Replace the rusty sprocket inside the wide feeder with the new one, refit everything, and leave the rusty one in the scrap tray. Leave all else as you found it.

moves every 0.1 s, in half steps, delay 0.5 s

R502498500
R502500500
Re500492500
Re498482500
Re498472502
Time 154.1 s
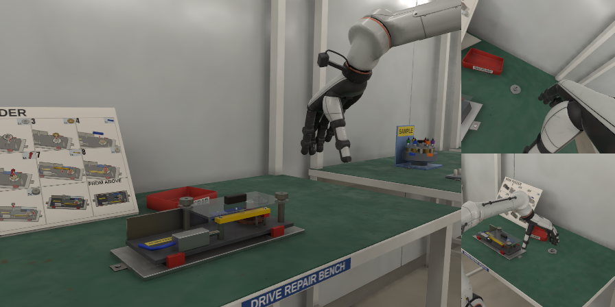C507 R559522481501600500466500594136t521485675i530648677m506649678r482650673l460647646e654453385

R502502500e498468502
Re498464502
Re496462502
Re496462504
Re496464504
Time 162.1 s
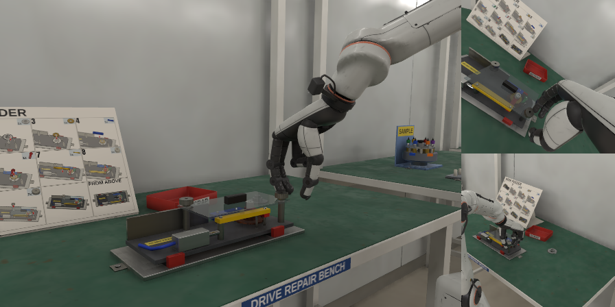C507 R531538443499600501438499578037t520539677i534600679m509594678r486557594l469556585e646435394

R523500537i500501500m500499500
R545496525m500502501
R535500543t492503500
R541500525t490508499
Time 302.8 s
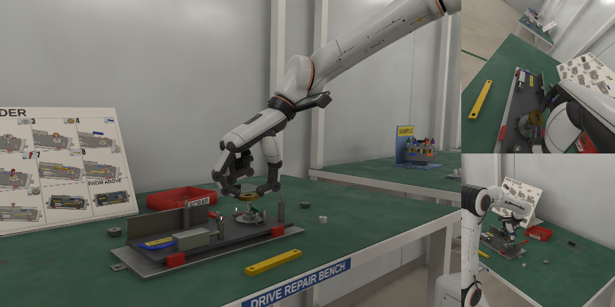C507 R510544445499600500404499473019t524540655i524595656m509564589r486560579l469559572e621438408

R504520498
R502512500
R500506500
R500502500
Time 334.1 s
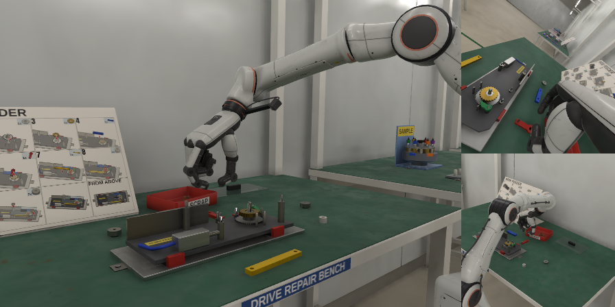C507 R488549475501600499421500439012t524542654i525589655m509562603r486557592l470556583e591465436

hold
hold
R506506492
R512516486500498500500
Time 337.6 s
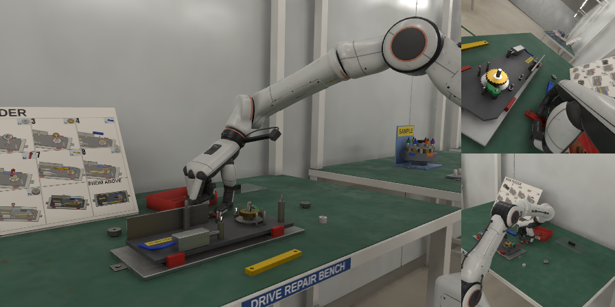C507 R490562473500600499422500437000t525551654i526581656m509562594r486558584l470558576e590466436

R544454439m500501499r500502499
R554476428
R559494422
R559498420
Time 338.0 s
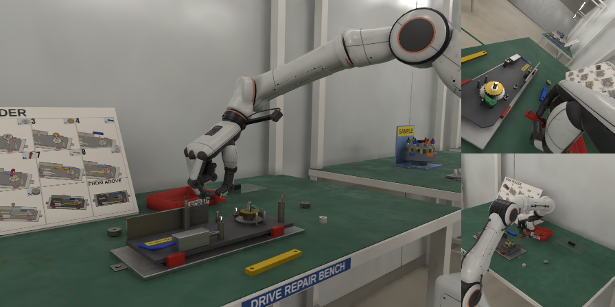C507 R491547471500600500422500438000t524551655i526580657m509563590r486559580l469559573e594460433

R554502426
R548506434
R536514451
R519518475
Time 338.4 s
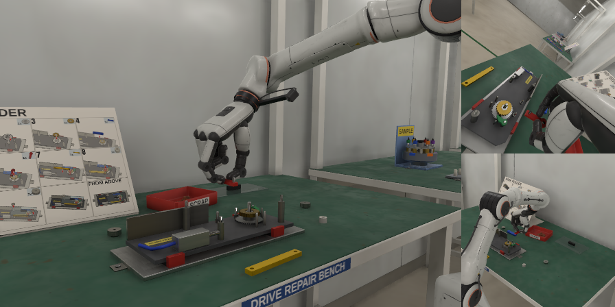C507 R499539460499600500422500438000t524551655i526580657m509564589r486561580l469559572e603450424

R508516494
hold
hold
R502498500
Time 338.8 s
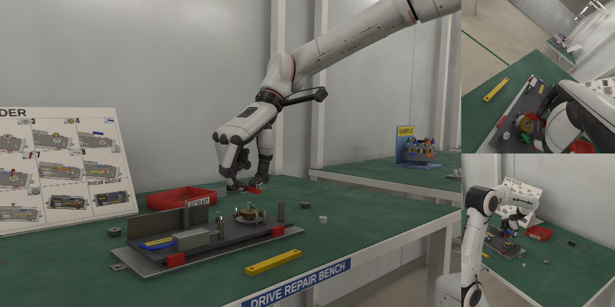C507 R511541442499600500422500438000t524551655i526580657m509564589r486561579l469559572e616441412

hold
R502500500
R502504502498502498500
R504506502496504496500
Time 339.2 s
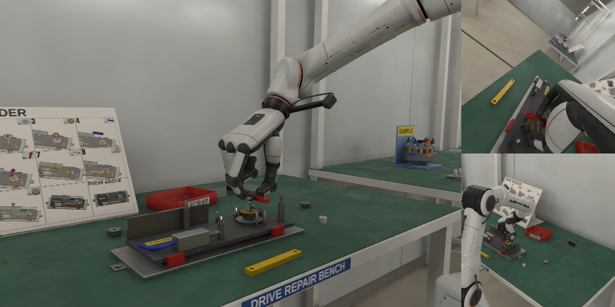C507 R513544440500600500422500438000t524551655i526580657m509564589r486561579l469559572e616441412

R504506502496504496500
R502506500496504498500
R500504500498502500500
R500504500
R502502500
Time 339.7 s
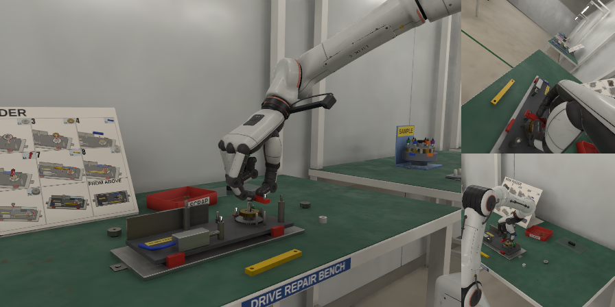C507 R513544440501600499422500438000t524551655i526580657m509564589r486561579l469559572e615441413

R502502500
R502502500
R502502498
hold
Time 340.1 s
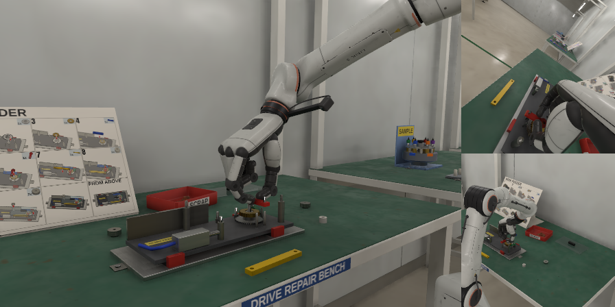C507 R513546441503600496420500440000t524551655i526580657m509564589r486561579l469559572e614442414

hold
R502498500
hold
hold
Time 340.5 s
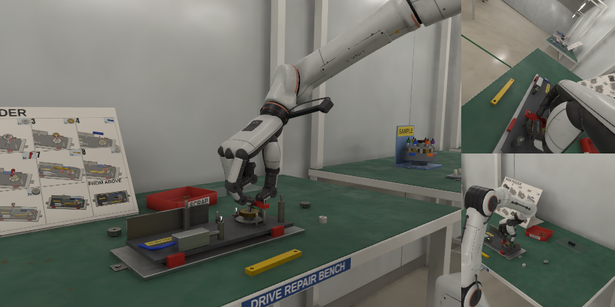C507 R513547441502600496420500440000t524551655i526580656m509564589r486561579l469559572e614442414

R502498500
R502502500
R502506500
R502510500
R502512500
R502512500
R502508500
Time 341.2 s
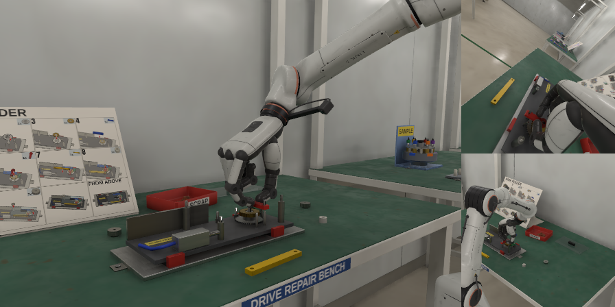C507 R513548441502600496420500440000t524551655i526580656m509564589r486561579l469559572e613442414

hold
R502500498
hold
hold
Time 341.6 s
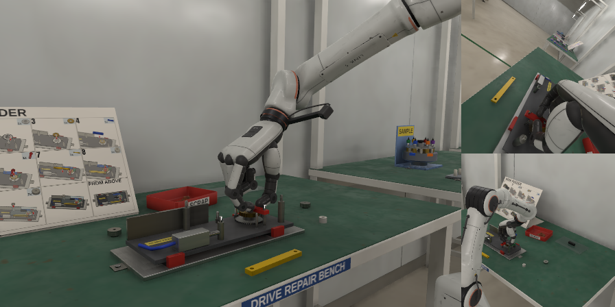C507 R513550441503600496420500440000t524551655i526580656m509564589r486561579l469559572e612443415

R502500500t502509496i502491495
Rt501503499i501497499
Rt500499500i500501500
hold
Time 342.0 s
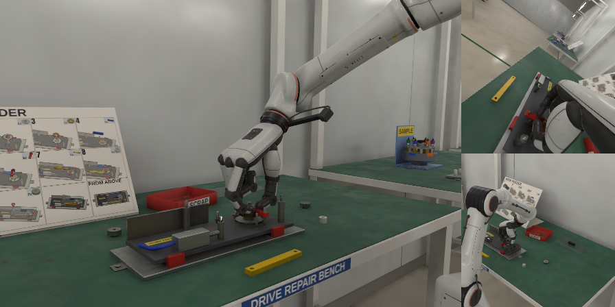C507 R513551441502600496420500440000t524551655i526580656m509564589r486561579l469559572e612443415

Rt499498500i499502500
Rt500497500i500503500
Rt500494500i499507500m500499503r500499502l500499502
Rt500491501i499508500m500499508r500500505
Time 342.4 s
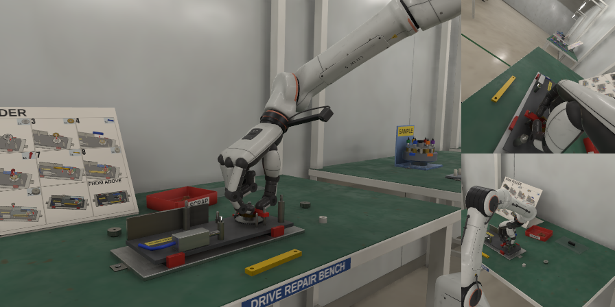C507 R513551441502600496420500440002t525550655i526581657m509564589r486561579l469559572e612443415

Rt500491501m500499508r500499506l501497507
Rm500500509r500495506l501498505
Rt500496500m499499508r500496506l502497505
Rm499499507r499500505l501499506
R502496500t500501500r500501505
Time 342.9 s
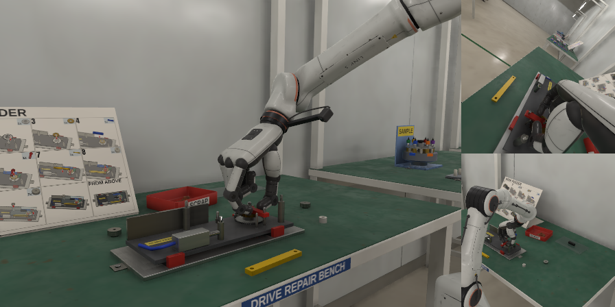C507 R513551441502600496420500440009t524545654i525588656m509563592r486560582l469558574e612443415

R502486500t500504500m500500502r500500503
R502472500r500499502l500500502
R504458500r500500501
R512452506r500500501
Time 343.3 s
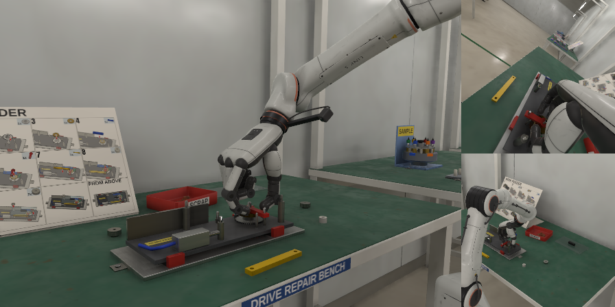C507 R513551441503600496420500440017t524539655i525591656m509562602r486556589l470555580e612443415

R539458523502502500500
R567472542502506500500
R584486553500508502500
R592496557500510500500
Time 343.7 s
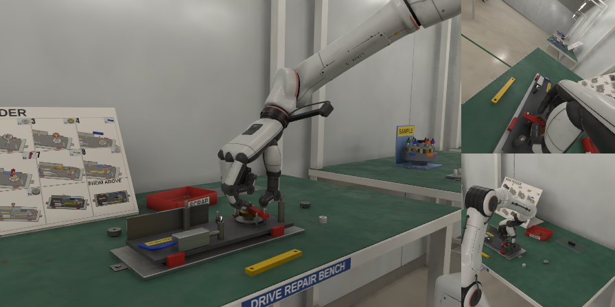C507 R513546441502600496420500440013t524542655i525591657m509561605r486557593l470555585e614442414

R592500559502510500500
R592504559504508500500
R588516555504508498500
R578532549502508496500
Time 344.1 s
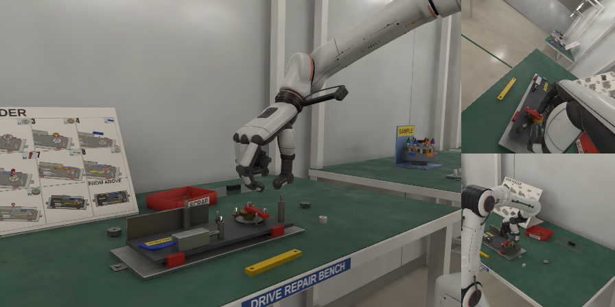C507 R525539449501600497418499443013t524543655i525591657m509562605r486557594l470555585e623439411

R555554534
R533570519502502498500
R514560508
R506538502
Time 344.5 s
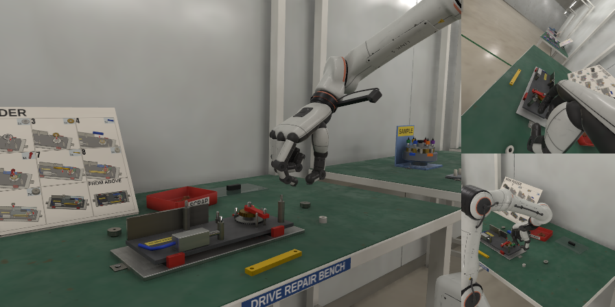C507 R545541461499600499414498449013t524543655i525591657m509562605r486557594l470555585e631437409

R502518500
hold
hold
R504506492
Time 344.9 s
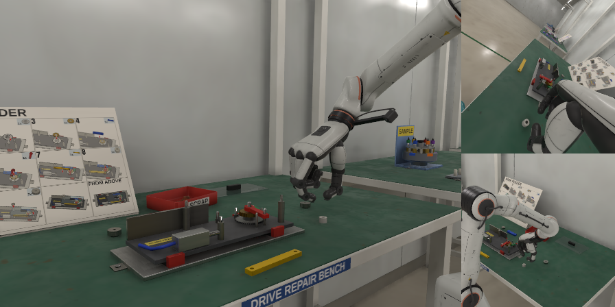C507 R553554467499600499413499451013t524543655i525591657m509561605r486557594l470555585e630438414

R506516486
R506526486
R504530490
R504526494
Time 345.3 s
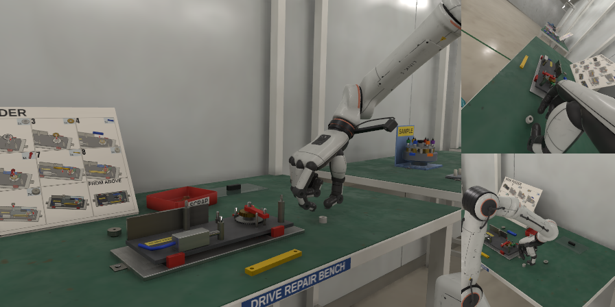C507 R553556467500600500413500451013t524543655i525591657m509561605r486557594l470555585e629438415

R502514498
R502506500
hold
Rt500502499i500498500m500500499r500500499l500501499
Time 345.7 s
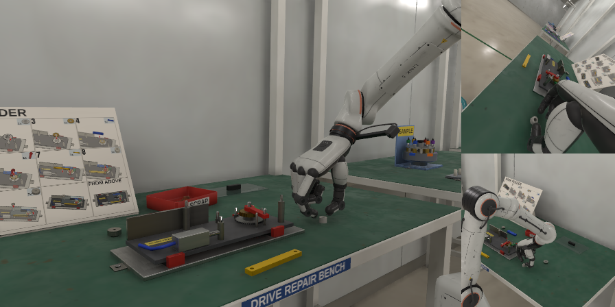C507 R554562464500600500413500451013t524543655i525591657m509561605r486557594l470555585e629438415

Rt500505498i500496499m500500496r500500496l501500496
Rt501507498i501494498m500500495l501501496
Rt501506498i501494498m500500495r500500496l501501496
Rt501505499i501495499m500500495r500500496l501501496
R502496500m500500496r500500496
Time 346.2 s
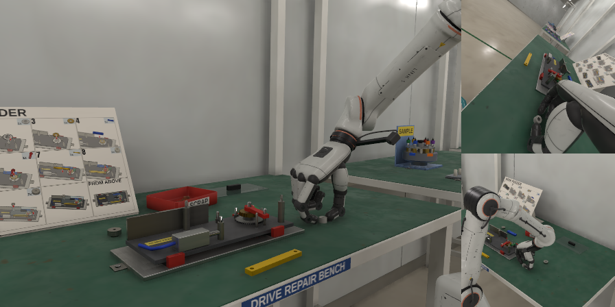C507 R554563464500600500413500451012t524543654i525591656m509561605r486557593l470555585e628439416

R502488500t500504500i500496500m500500496r500501496l501501497
R502476498t500505499i500495499m500500496r500501496l500501497
R502464500i501494499m500500496r500501496l500501497
R502450500t500506498i501494498m500501496r499501496l500501497
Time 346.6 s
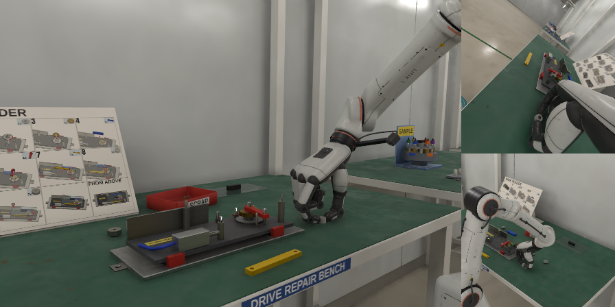C507 R554564464500600500413500451003t525549652i526585654m509561598r486557588l470557580e628439416

R500440498t501507498i501493498l500501497
R488428492m500502498r499502498
R469424485m500502498l500501499
R443440474r500502499
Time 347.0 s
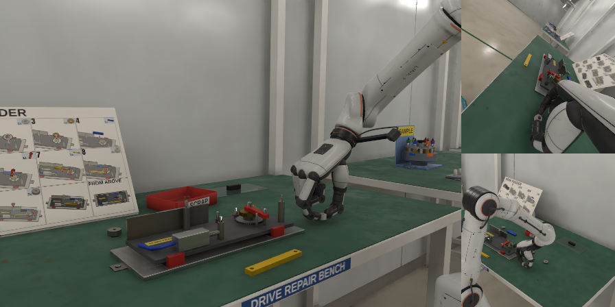C507 R554559464500600500413500451002t525550653i526584655m509561593r486558583l470558575e630438414

R423466463
R413486459
R406496455
R406500455
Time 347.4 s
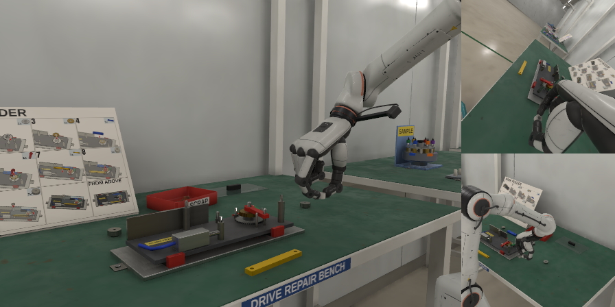C507 R550544462499600501413500451003t525550654i525584656m509564589r486560580l469559573e633436408

R409500457
R417502459
R427508464
R453516478
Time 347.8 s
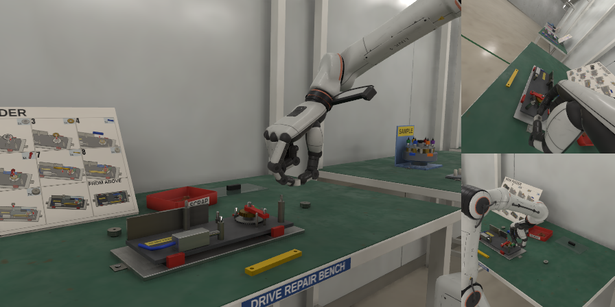C507 R531539454501600500413501451003t525550654i525584656m509564589r486560580l469559573e628437409

R482522491
R498516498
hold
hold
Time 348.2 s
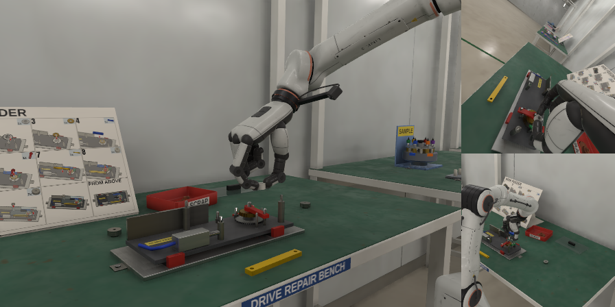C507 R513540445502600500413501451003t525550654i525584656m509564589r486560580l469559573e618440411

hold
R504502500
R506506500
R506508500
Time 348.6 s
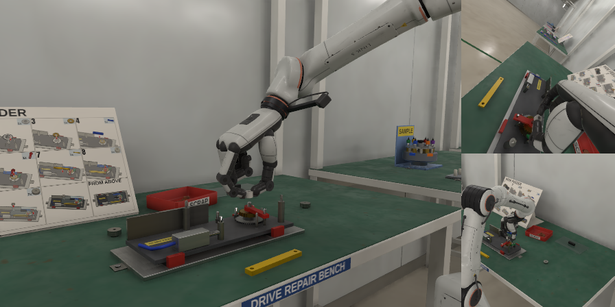C507 R510544444500600500413500451003t525550654i525584656m509564589r486560580l469559573e616441412

R504508502
R502506502
R500504500
R500502500
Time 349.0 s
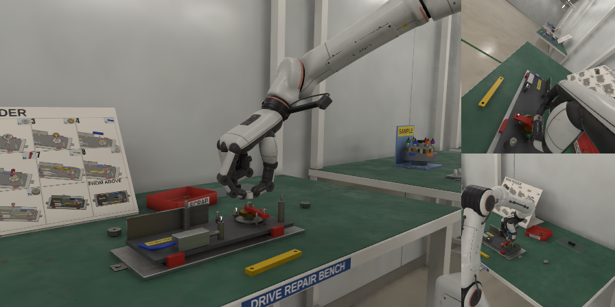C507 R510544444500600500413500451003t525550654i525584656m509564589r486560580l469559573e617441412

R502502500
R502504500
R502504500
hold
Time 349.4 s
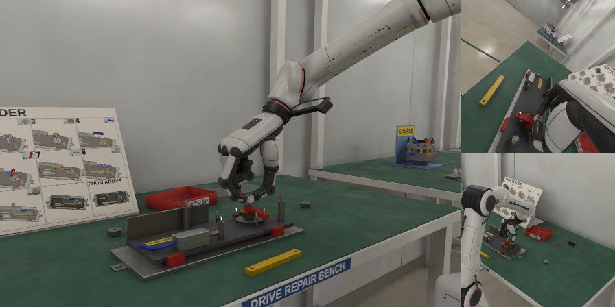C507 R510546444500600500413500451003t525550654i525584656m509564589r486560580l469559573e616441412

hold
R502504498
R502508498
R502508500
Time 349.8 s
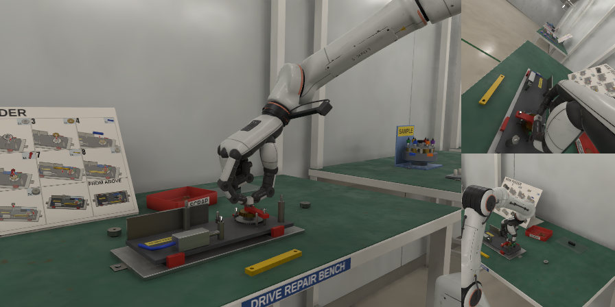C507 R510547445500600500413500451003t525550654i525584656m509564589r486560580l469559573e616441413

R502504500
hold
hold
Rt501505498i501494497
